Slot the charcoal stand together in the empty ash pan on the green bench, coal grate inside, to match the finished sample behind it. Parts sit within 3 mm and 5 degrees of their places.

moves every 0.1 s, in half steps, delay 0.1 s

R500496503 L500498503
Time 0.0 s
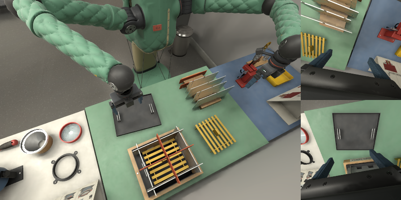C561 R484649328500600500588500548110e384577406 L641643363500600500587500549110e685607481

L500498503 B500500494
B500500479
B500500462
B500500448
B500500445
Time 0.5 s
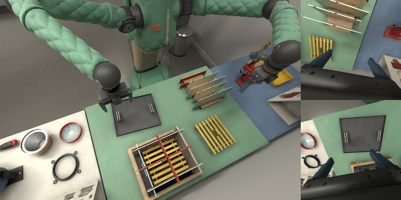C561 R464649332500600500592500540110e372577419 L624643351500600500592500540110e679607464

B500500448
B500500460
B500500480
hold
hold
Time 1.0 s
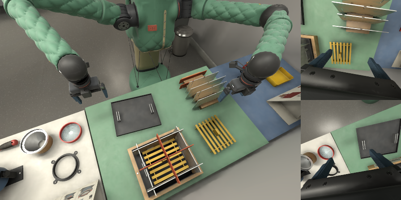C561 R442649339500600500596500529110e361577435 L603643340500600500596500530110e671607446

hold
R497498503
hold
hold
hold
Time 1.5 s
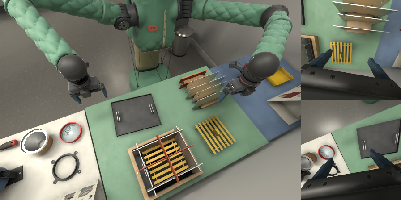C561 R441649339500600500596500529110e360577436 L603643340500600500596500529110e671607446

hold
hold
hold
R481490503 L498510489500498500491
R460480503 L496524471500494500474
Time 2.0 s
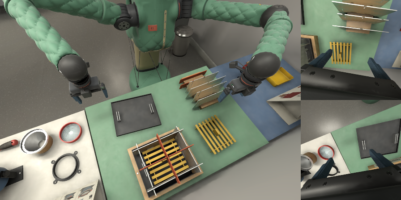C561 R441648339500600500596500529110e360577436 L603644339500600500595500530106e670608445

R432470504 L492540451500490500500
R413464504 L491548438500488500481
R400458504 L491556431500488500500
R398456504 L492560430497488500480
R396454506 L492564430497488500500
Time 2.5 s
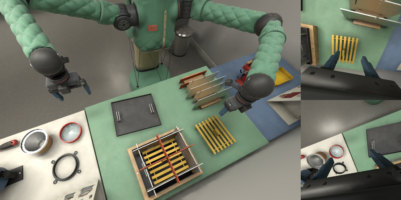C561 R418640339501600500596499529110e349587446 L601657323500600501592500539046e661614434

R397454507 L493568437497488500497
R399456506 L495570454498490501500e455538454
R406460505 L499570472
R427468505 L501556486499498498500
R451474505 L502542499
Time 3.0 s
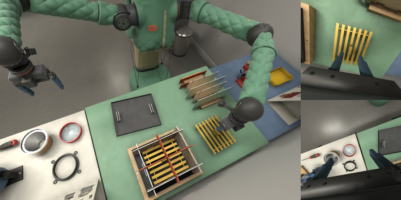C561 R394631339501600500596499529110e341596453 L599676312500600501589500545043e654623427

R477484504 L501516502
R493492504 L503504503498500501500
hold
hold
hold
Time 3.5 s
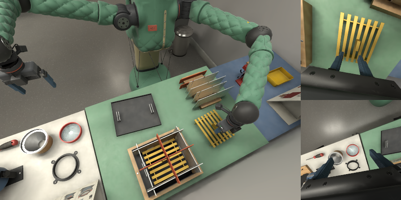C561 R391629339500600500596500529110e341596454 L599678311500600500589500545043e654624427

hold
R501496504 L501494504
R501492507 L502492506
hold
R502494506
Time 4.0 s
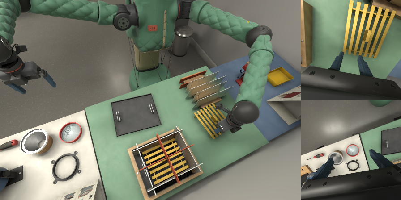C561 R391629339500600500596500529110e341596454 L599678312500600500589500545043e655624427

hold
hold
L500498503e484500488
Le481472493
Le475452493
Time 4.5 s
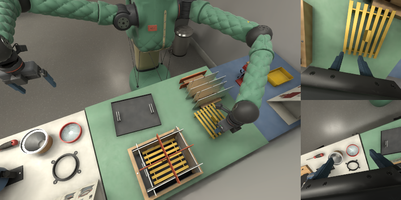C561 R391629339500600500596500529110e341596454 L599678312500600500589500545043e654621427

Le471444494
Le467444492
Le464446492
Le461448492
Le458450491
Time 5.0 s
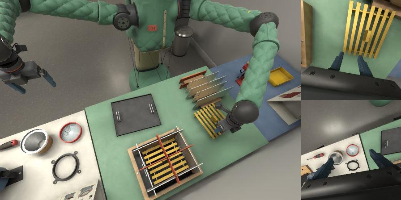C561 R391629339500600500596500529110e341596454 L599678312500600500589500545043e649604428

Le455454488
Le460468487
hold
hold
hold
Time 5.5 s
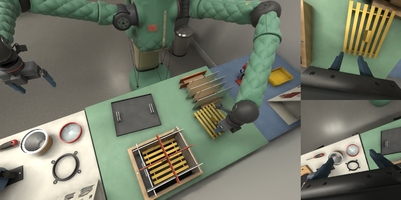C561 R391629339500600500596500529110e341596454 L599678312500600500589500545043e644595429

hold
hold
L501496526500498500500
L504498550
L508498573500496500500e533482532
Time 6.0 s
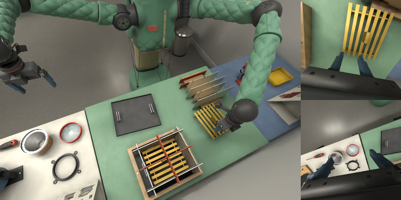C561 R391629339500600500596500529110e341596454 L599678316500600500589500546043e647593432

L508500583500494500500e534478536
L508498573500494500500e529484530
L505498551e517494517
L503498524
L501500510
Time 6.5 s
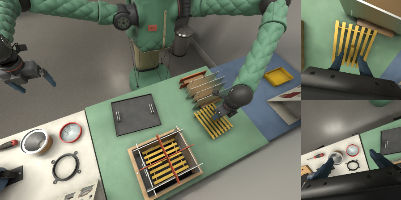C561 R391629339500600500596500529110e341596454 L600678331500600500587500549043e655587441

hold
hold
hold
hold
L503522503
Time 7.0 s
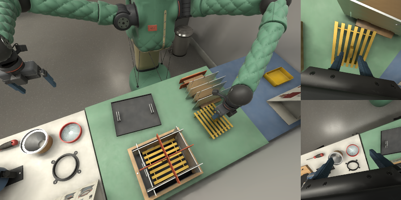C561 R391629339500600500596500529110e341596454 L600678331500600500587500549043e655587441

L504546502
L504558502
L501546502500498500460
L500528503500498500460
L500508503498500501460
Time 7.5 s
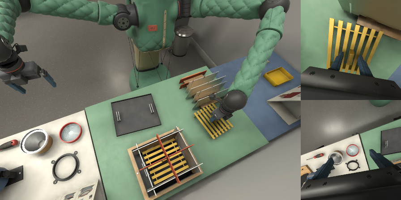C561 R391629339500600500596500529110e341596454 L601690331500600501587499550025e656593438

L501496502498500501475
hold
hold
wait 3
L501472502e488494492
L501446502e486482499
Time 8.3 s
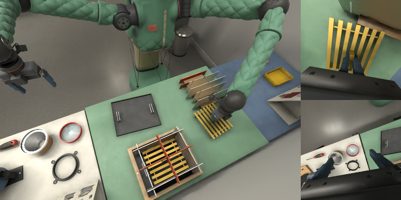C561 R391629339500600500596500529110e341596454 L601690331500600500587500549012e656593439

L500410503e487470506
L501386504e487466509
L500372503e485462510
L500378503e481466506
L493382504e479468503
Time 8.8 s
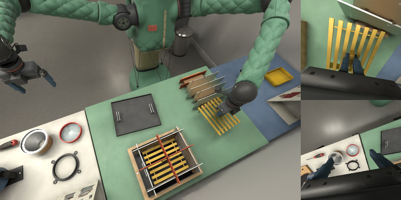C561 R391629339500600500596500529110e341596454 L601667331500600500587500550012e654582444

L484384506e473466502
L462406514500490500500e466466498
L443432523500480500500e461468492
L424462529500472500500e455470488
L411488532499466498500e451474484
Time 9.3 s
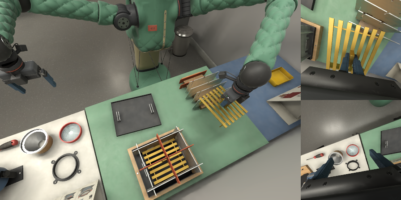C561 R391629339500600500596500529110e341596454 L591645334500600500582500558012e648571447

L404508536500464500500e446478478
L400516537500466500500e444478475
L398520536500466500500e438482472
R501496504 L399518533500466500500e431482470
L393520529500464500500e423486466
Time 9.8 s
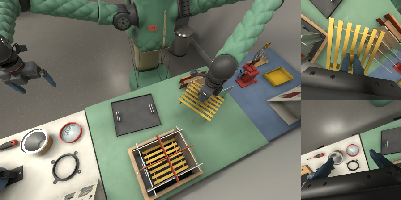C561 R391629339500600500596500529110e341596454 L565649342500600500559500581012e634563444

L396518524500464500500e419488465
L397518518498464501500e415492463
L394518515498466501500e409494463
L393520511500466500500e401500459
L393520505500466500500e397504457
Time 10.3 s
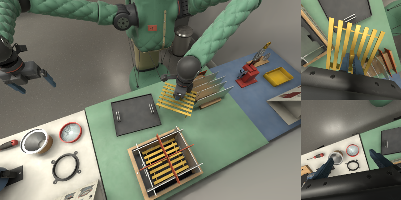C561 R391629339500600500596500529110e341596454 L537657347500600500529500596012e613558437

L394520500500464500500e395510459
L395518496498466501500e392514461
L394518494498466501500
L394518491499466498500
L394520491499466498500e400542455
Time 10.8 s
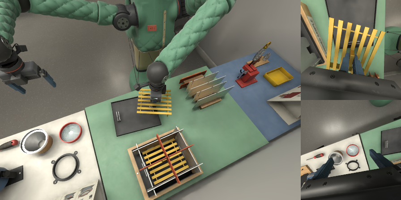C561 R391629339500600500596500529110e341596454 L509664345500600500497500600012e587559430

L400526492500466500500e432568443
L421540492498472501500e456580440
L447554493498482501500e470582444
L472552498e488576452
L490540504
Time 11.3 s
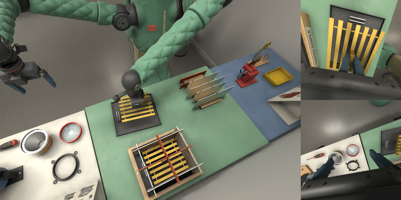C561 R391629339500600500596500529110e341595454 L488676342500600500473500596012e578574419

L503516503
L503498503500500500500
hold
hold
hold
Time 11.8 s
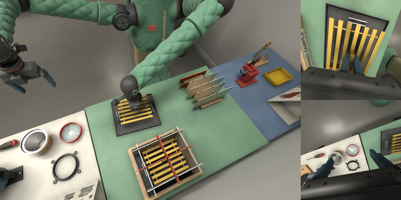C561 R391629339500600500596500529110e341596454 L487681343500600500473500596012e578576418

hold
L504492502
hold
hold
hold
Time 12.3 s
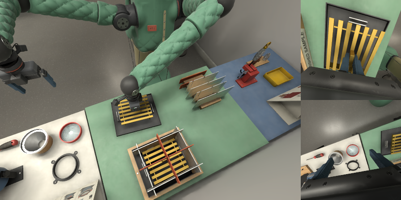C561 R391629339500600500596500529110e341596454 L487681342500600500473500596012e579576418

L501496502
L501502502
L501512502
L500520503
L500522503
L500520503
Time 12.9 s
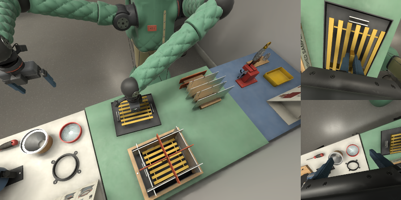C561 R391629339500600500596500529110e341596454 L487685342500600500473500596012e578579416

L503514503
L503506503
L503498503
hold
hold
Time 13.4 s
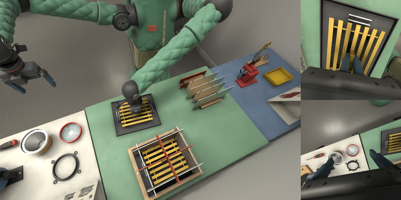C561 R391629339500600500596500529110e341596454 L487689342500600500473500596012e578580415

L500498503500498500522
hold
hold
L501496502500500500500
hold
L503496503
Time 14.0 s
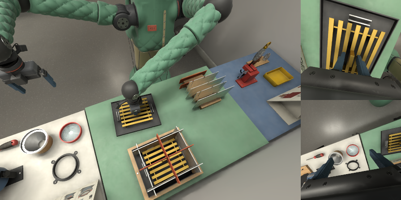C561 R391629339500600500596500529110e341596454 L487689342500600500472500596034e578581415

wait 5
L500496503
hold
hold
hold
L503474503
L510448505
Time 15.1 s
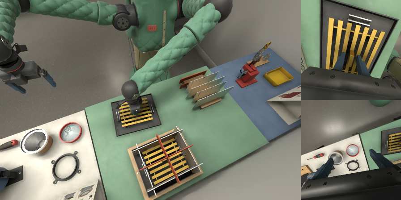C561 R391629339500600500596500529110e341596454 L487688342500600500472500596034e578580416

L535428512e523474514
L562428520e545466522
L589444523500498500500e566468524
L603466527500496500497e576478524
L610478529e579482524
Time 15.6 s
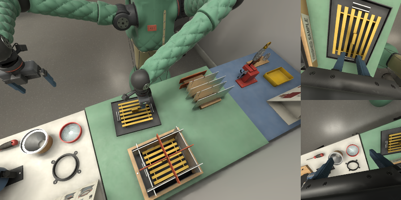C561 R391629339500600500596500529110e341595454 L504674347500600499471501596031e594569424

L611480530501496502500e580484528
L608480530502496499500e577484531
L610480532502496499500e579488532
L611478533500496500500e578490535
L613478532500496500500e578492538
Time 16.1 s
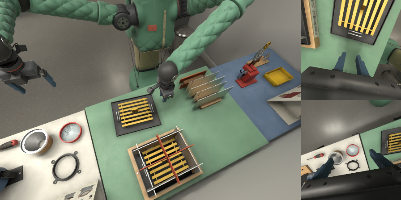C561 R391629339500600500596500529110e341596454 L532669355500600500468500595031e617562436

L608480530502496499500e574496539
L608478530502496499497e572498540
L611478530500494500500e573498545
L611478530e578506546
L608480530500496500500e594532540
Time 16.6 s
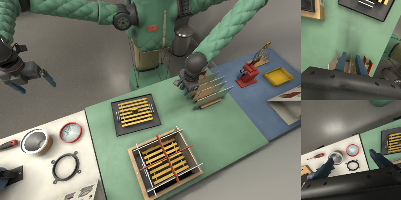C561 R391629339500600500596500529110e341596454 L561664363500600499464500593028e639559451

L611482530502496499500e594538540
L614480531502496499500e596546544
L610478532500496500497e592546547
L604484531500496500497e579540548
L595490526502496499500e558528542
